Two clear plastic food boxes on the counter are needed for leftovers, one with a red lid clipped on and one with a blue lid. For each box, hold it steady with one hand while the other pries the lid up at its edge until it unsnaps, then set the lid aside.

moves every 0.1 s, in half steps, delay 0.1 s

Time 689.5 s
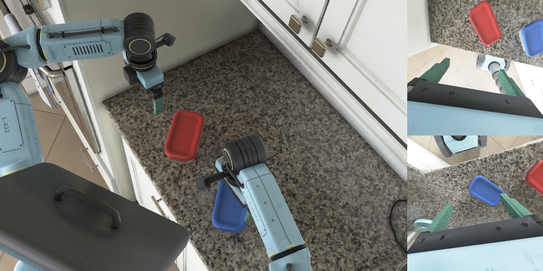C559 R528738356500600501446500584110e547693284 L471724419499600500555500416110e399676403

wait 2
L496500502500498500500
L488500503500496500500
L480502505500492500500
L474504506498490498500e476510496
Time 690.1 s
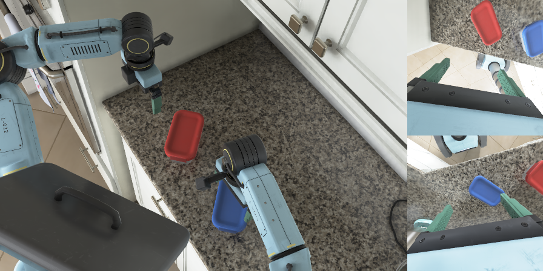C559 R528738356500600501446500584110e547693284 L470724420499600500557500418110e398677403

L469506508498488498500e470510494
L465508508498486498500e466518496
L462510505496484498500e464524498
L458516503494482498500e462530497
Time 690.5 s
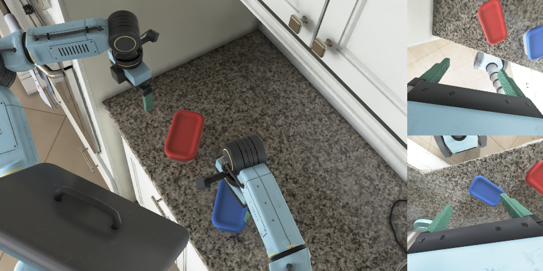C559 R528738356500600501446500584110e547693284 L462726421501600498566497425110e390682402

L458520501494482500500e462532497
L462524497494482498500e464540500
L468528494492484497500e466546502
L473532488490484497500e472552504
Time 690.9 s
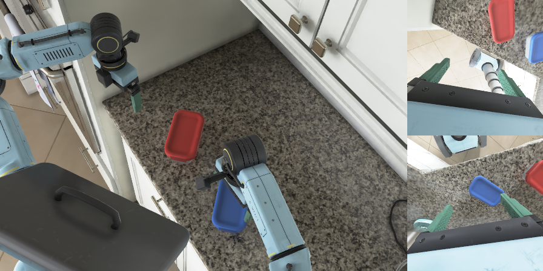C559 R528738355500600501446500584110e547693284 L453731421504600493575493434110e381691402

L481534485490486497500e478554504
L489536479490490497500e483558507
L500536474490492499500e493558512
L508534470490496499500e501558514
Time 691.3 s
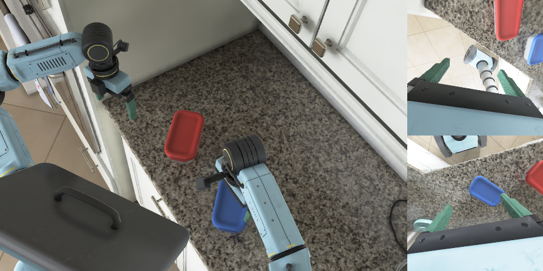C559 R528738356500600501446500584110e547693284 L451739417507599486580486442110e378703404

L516532469492498499500e513560519
L524528466494502500500e521554519
L529524462496504502500e529548520
Re500502500 L533518462498506502500e535542522
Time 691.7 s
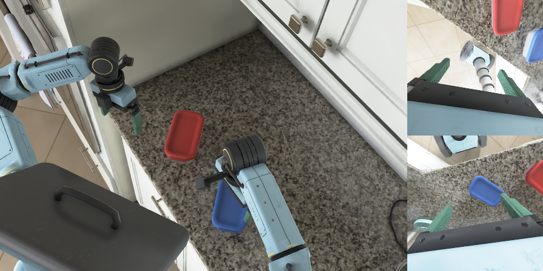C559 R528738356500600501446500584110e547693284 L456745409507598482580484442110e382715408

L535512462500508502500e541534523
Re500500500 L537506462504508502500e545524521
L534504464506508502500e545514521
L532498468508510503500e547510519
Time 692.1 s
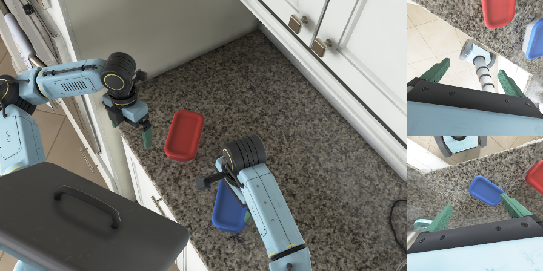C559 R528738356500600501446500584110e547693284 L463747401504599484577486437110e391720412

L528498470510510503500e543504517
L526496472510508503500e539498515
L524494476510508503500e539494513
L519492479510506501500e538492509
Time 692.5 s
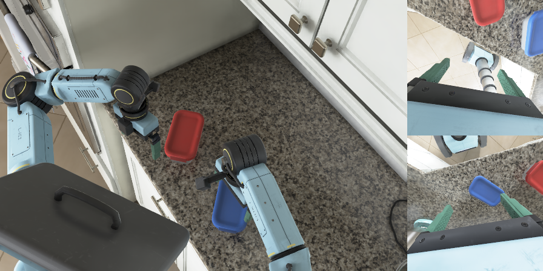C559 R528738356500600501446500584110e547693284 L469746395501600491572493431110e401720415

L515494483510506501500e528490508
L513494487510506501500e528490506
L509494491508504501500e522490505
L507496492506502500500e514494503
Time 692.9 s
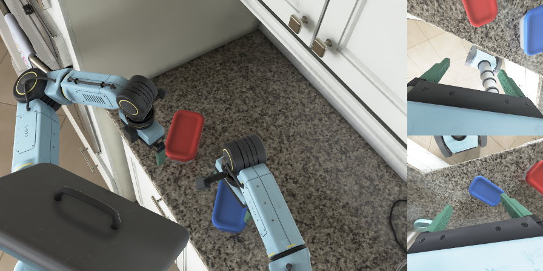C559 R528738356500600501446500584110e547693284 L472745392501600498570498428110e406719416

Le508496501
hold
L500500500
hold
hold
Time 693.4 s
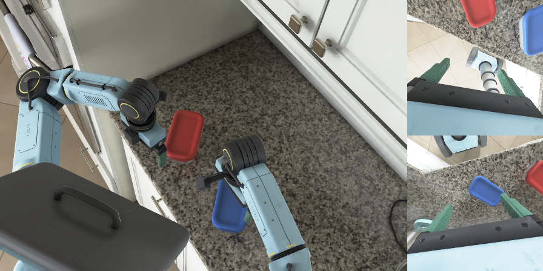C559 R528738356500600501446500584110e547693284 L472744391500600500569500428110e408718417

R500500498498504502500 L504498498
R498500498498510504500e498500502 L510496499500498502500e512492503
R496502496496518506500 L518496499500496502500e516488503
R497502492493524510500 L522494497500494500500e524486502
R497502492493530514500 L526492498500492500500e528486502
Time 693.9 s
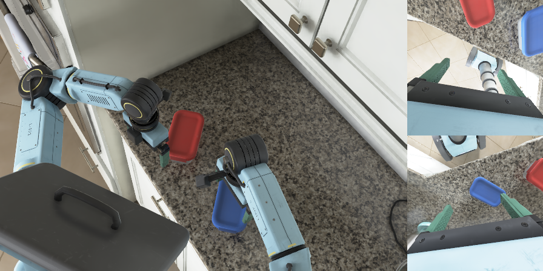C559 R527738355497600498454500589110e547693284 L475744391500600500571500429110e411716417

R495502492495534514500 L530492498500492500500e528482502
R495502492495534516500 L532492498500492500500e526480502
R495502492495534516500 L530490496500490498500e524476500
R494504494497534516500 L530492496500490500500
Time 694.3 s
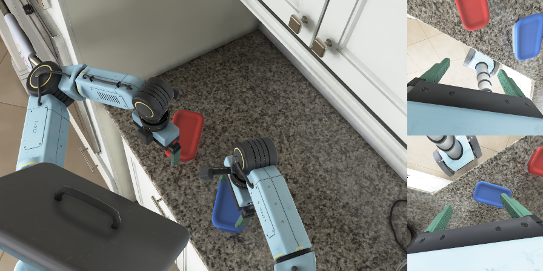C559 R526739353485599497478500597110e549695282 L481742390499600500575500434110e417711417

R492502493499534516500 L530492498500492500500e532484498
R494502494499532516500 L532492498500492500500e526478498
R494502496499532516500 L530490496500492498500
R494502496501534516500 L530492496500492500500
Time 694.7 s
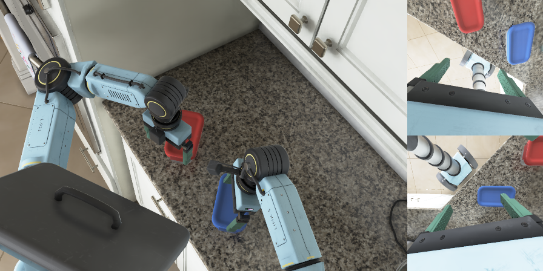C559 R525739352474597500500500600110e552697279 L487740390499600500579500439110e422708417

R494502496503534516500 L530492498500492500500e528482496
R496502496503534516500 L532492498500492500500e522476496
R496500496503534516500 L530490496500492498500
R496500498505534514500 L530492496500490500500
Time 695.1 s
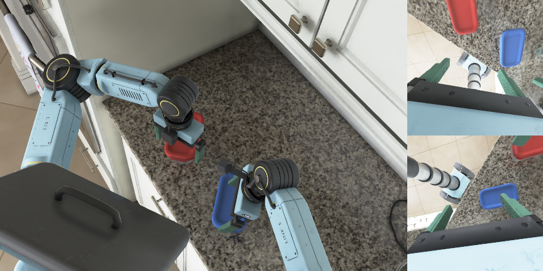C559 R524740351464593510526500597110e556700273 L494738389499600500583500444110e428705416

R496500498507534515500 L530492498500490500500
R496502498507534515500 L530492498500492500500
R496502498507532515500 L530492498502492500500
R498500498509532513500 L530492498502492500500
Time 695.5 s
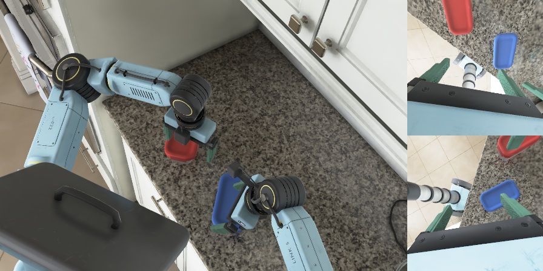C559 R523740350458587526552500585110e561703263 L502736388499600500587500450110e436702415

R500500498509534513500 L532492496500492500500e523482492
R500502498509534513500 L530492496500492498500e519472489
R498502498511534511500 L530490498500492498500e521478489
R498500500513534511500 L530490498500492500500e525486490
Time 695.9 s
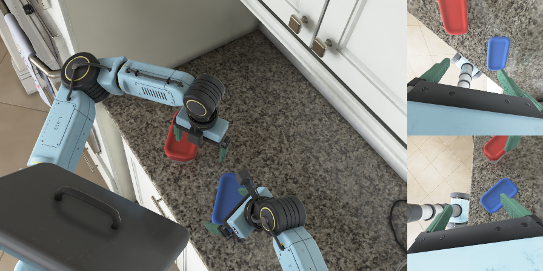C559 R523740350458581541570500571110e564704256 L508735387499600500589501455110e440699413

R502500498513534511500 L530492496500490500500
R504500498511534509500 L530492496500490500500
R502500498514534507500 L530492498500492500500
R502500498514534507500 L530492498500492500500
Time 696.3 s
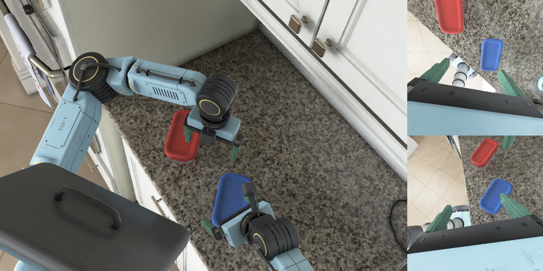C559 R523740350467572560588500548110e565704245 L515733387499600500593501462110e447696410

R504500498514534507500 L530492498500492500500
R506500498516534505500 L532492496500492498500
R504502496516534505500 L532492498500492498500
R504500496516534503500 L530490498500492500500
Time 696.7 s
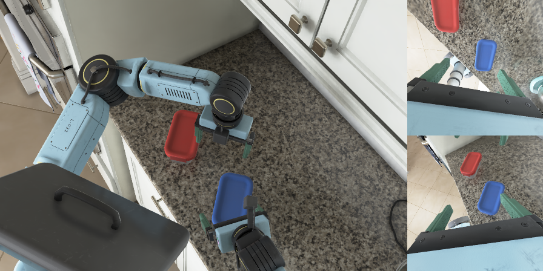C559 R523740349479565573596500528110e565702241 L521731386499600500594501467110e452695408

R506498496516536503500 L530490498500492500500
R506498496516536503500 L530492496500490500500
R506500496516534501500 L530492496500490500500
R506498496516532499500 L528492498500492498500
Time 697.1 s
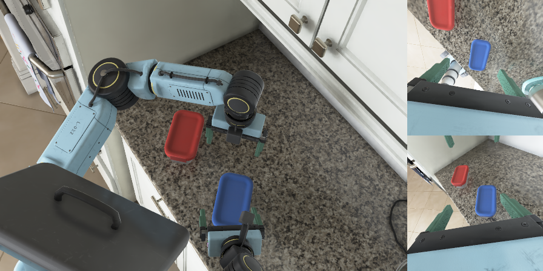C559 R524740348498555583600500502110e566707240 L528729385499600499596501473110e458694404

R506498496514528499500e498524524 L526494498500494498500
R504498498510520499500 L518494499500496500500
R502500498506514498500 L512496499
R502500498 L506498500500498500500
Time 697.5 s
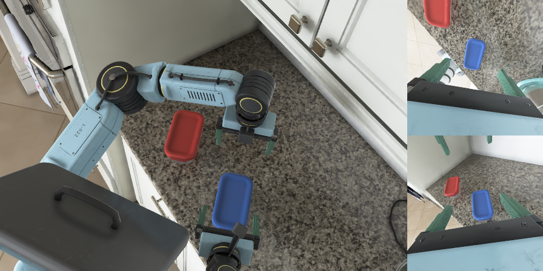C559 R525740347517546587598500481110e566713245 L533728385499600499598501478110e463693401

hold
hold
L500502500
R500506500e500506500 L500506500e498502500
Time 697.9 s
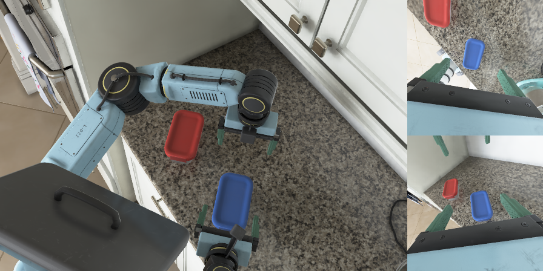C559 R525740347519546587598500479110e566713245 L534728385499600499598501479110e463693401

R500518500e500516500 L500516500e498512500
R500530500e500528500 L500528500e498528500
R500538500e500540500 L500540500e500540500
R500548500e500548500 L500548500e500546502
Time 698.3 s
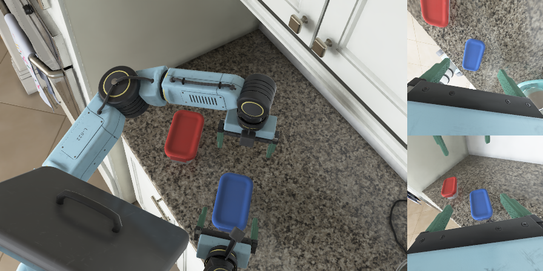C559 R525746347519546587598500479110e566719245 L534734385499600499598501479110e463698401

R500550500e500548500 L500550500e498544504
R500542500e500540500 L500542500e498538502
R500536500e500538500 L500538500e500538500
R500536500e500536500 L500536500e500538500
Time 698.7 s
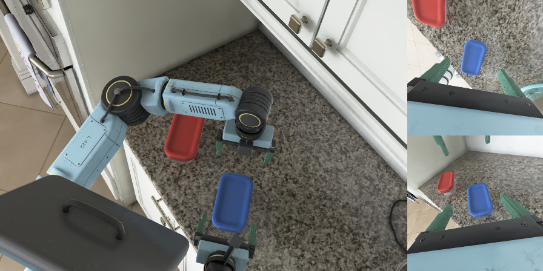C559 R526755347519546587598500479110e567727245 L534743385499600499598501479110e463705401

R500536500e500536500 L500536500e500536500
R500534500e500534500 L500534500e500534500
R500534500e500536500 L500534500e500534500
R500536500e500536500 L500536500e500534500
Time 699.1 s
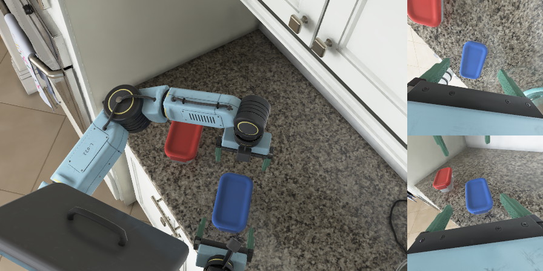C559 R525763347518546587598500479110e567737245 L534751385499600499598501479110e463715401

R500536500e500536500 L500536500e498536500
R500534500e500534500 L500534500e500536500
R500532500e500532500 L500532500e500534500
R500532500e500532500 L500532500e500532500
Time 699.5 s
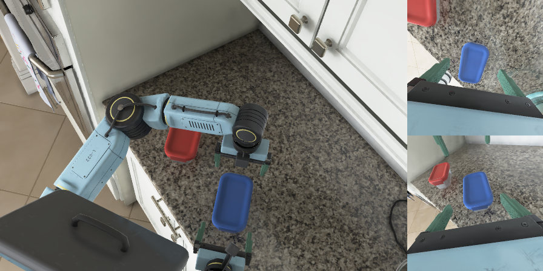C559 R526770347519546587598500479110e567742245 L534758385499600499598501479110e463721401

R500532500e500532500 L500532500e500532500
R500532500e500532500 L500532500e500532500
R500532500e500532500 L500532500e500534500
R500532500e500532500 L500532500e500534500
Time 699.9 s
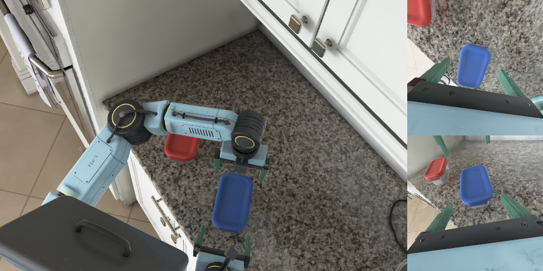C559 R526778347519546587598500479110e567751245 L534766385499600499598501479110e463730401

R500532500e500532500 L500532500e500532500
R500530500e500530500 L500530500e498530498
R500524500e500526500 L500524500e500530496
R500512500e500516500 L500514500e498522498
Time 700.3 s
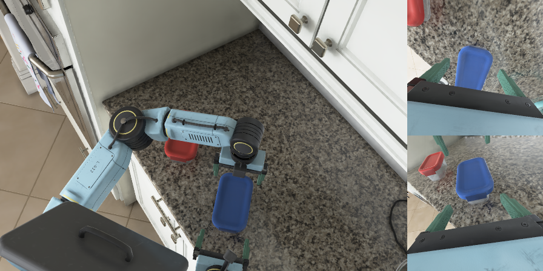C559 R526784347519546587598500479110e567756245 L534772385499600499598501479110e463735401

R500504500e500504500
hold
hold
hold
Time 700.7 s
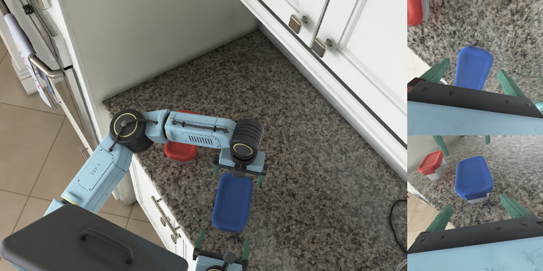C559 R526785347519546587598500479110e566758245 L534773385499600499598501479110e463737401

R500502502 L500502500
R503506508502500500500 L500506500500500498500
R507512518 L500514500
R510520535500498500500 L500524500
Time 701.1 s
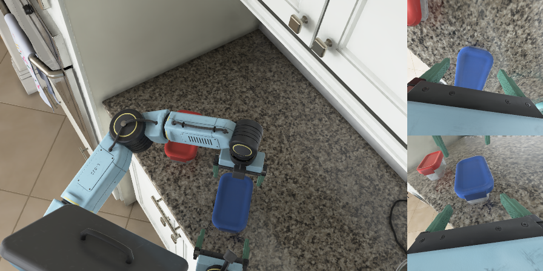C559 R526786348519545587598500479110e566759246 L534774385500600499598500479110e463737401

R513524547 L500530500502500500500
R513526549e498518530 L500530500
R509524545e496512532 L500528500
R505522538e494512528 L500524500e498510504
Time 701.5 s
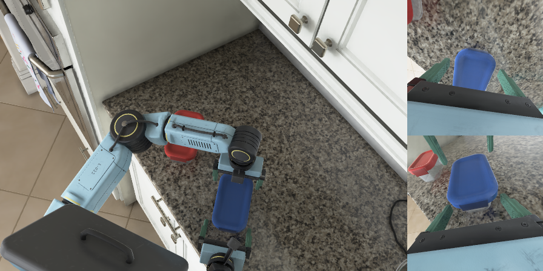C559 R529791358518545587598500480110e566763251 L534780385500600500598500479110e463740402

R506518530e495514522 L500522500
R504512522e497510514 L502520500
R503506514502500500460e497502510 L500520500
R502504506500500500460e498502506 L500516500
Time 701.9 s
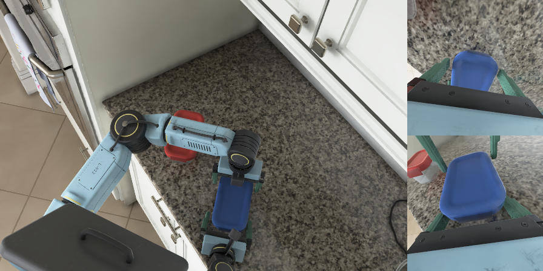C559 R530794364518545587598500480110e565765256 L534784385500600500598500479110e462742403

R502500502500500500460e500504500 L500510500
R500498500500500500460
R500504500500500502460
R500504500500500502490
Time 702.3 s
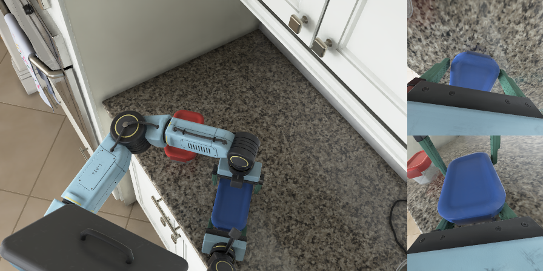C559 R530794365518545588598500480077e564765257 L534786385500600500598500479110e462743403

R500504500500500500490 L500500500500500500460
R500504500500500500490 L500500500500500500460
L500500500500500500460
L500500500500500500490
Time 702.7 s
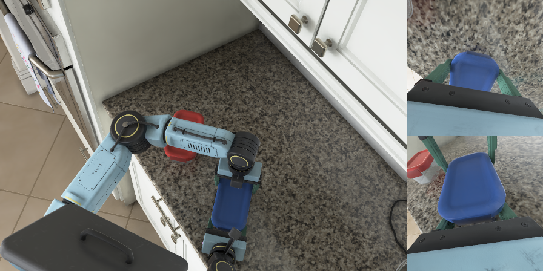C559 R530794365518544588598500480077e564766257 L534786385500600500598500479097e462743403

L500500500500500500490
L500500500500500500490
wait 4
R500506500 L500498500502500500500
R500508500 L500494500504500498500
L500490500508500499500
L500486502512500497500
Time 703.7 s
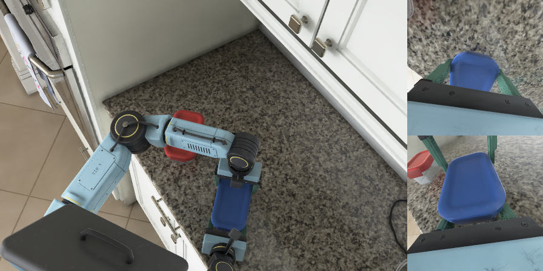C559 R530794365518544588598500480077e565766257 L534786385501600502598500479097e462743403

L502482502514500497500
L502480502514500497500
L500480500
L500478498500502500500
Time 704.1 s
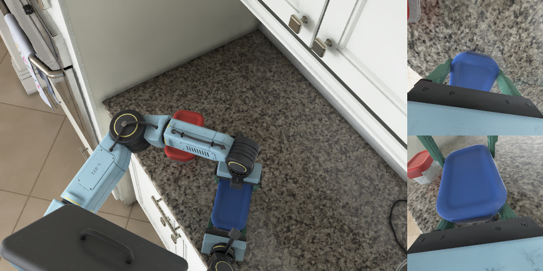C559 R530794365518544588598500480077e564766257 L534782385503599512598500479097e462739402

L500476500490502503500
L500474500484500503500
L500478500484500503500
L500486500488500503500
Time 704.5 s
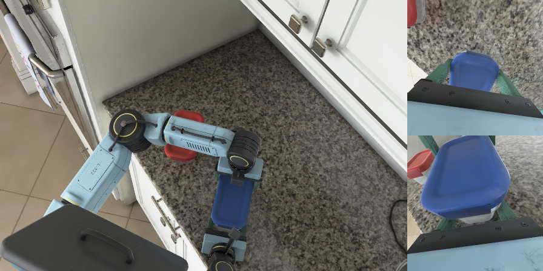C559 R530794365518544588598500480077e564766257 L534776384501600504598500478097e463738401

L500494498
hold
hold
hold
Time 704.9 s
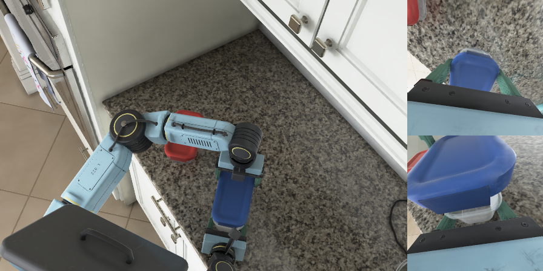C559 R530794365518544588598500480077e564766257 L534775384500600500598500478097e463738401

L510500497500494500500
L523500492500488500500
L539500483500480500500
L554500476500472500500
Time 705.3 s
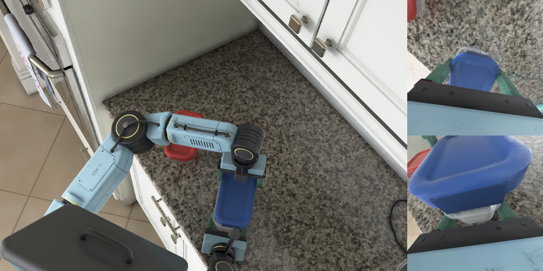C559 R530794365518544588598500480077e564766257 L536775383500600500598500483097e465738400

L562500470500468500500
L566500470500468498500
L566500470500466498500
L566502470500466498500
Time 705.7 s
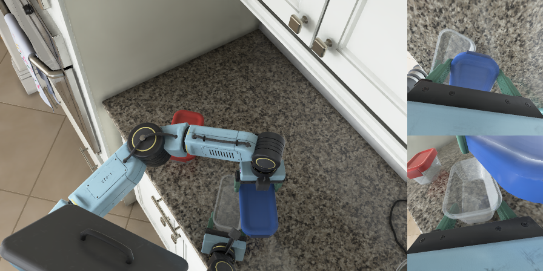C559 R530794365518544588598500480077e564766257 L548775377500600500600500505097e477738389

L560514472500472498500
L550528477500478500500
L537550484500484500500
L525568490e513528491
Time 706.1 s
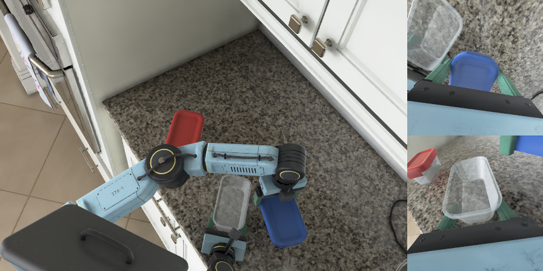C559 R530794365518544588598500480077e564766257 L562779370500600500596500528097e490741373

L514572495
L510562497
L506544498
L502530498
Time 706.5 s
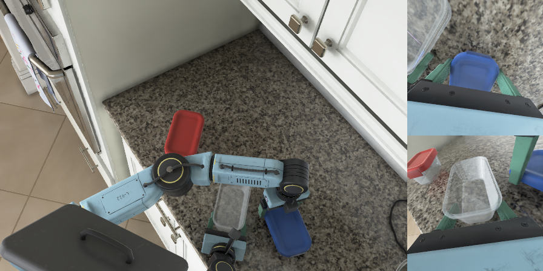C559 R530794365518544588598500480077e564766257 L565794369500600500595500530097e491747374

L502516500
R500508498498500502533 L502510502500500500513
hold
L500502500
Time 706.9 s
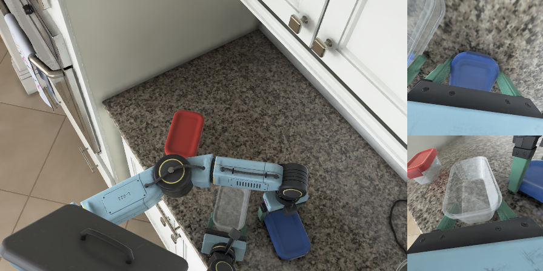C559 R530794365518544588598500480078e564766257 L565797369500600500595500530102e491748375

R502500500
hold
hold
hold
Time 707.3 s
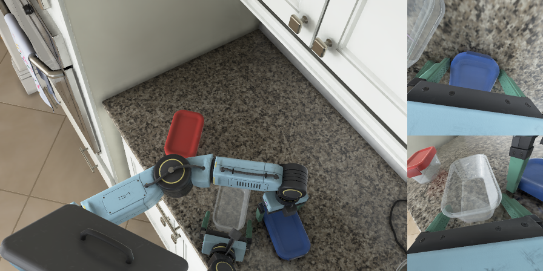C559 R530795364517545588598500480110e565766257 L565797369500600500595500530110e491749375

hold
R499494492 L500486500
R495486480 L500468500
R492474463 L498444500
R491462451 L496428502
